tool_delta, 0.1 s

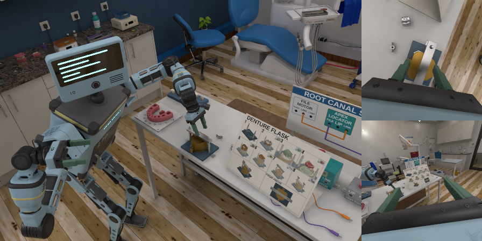R -415 695 771, 99 7 14, 15 -13 -98, 110. L 15 988 1200, 25 95 -19, -62 1 -78, 60. Base. Camera 1969, -6 61 79, 100 9 0

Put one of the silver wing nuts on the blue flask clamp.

R500500500 L504488497506497482500 B500500500
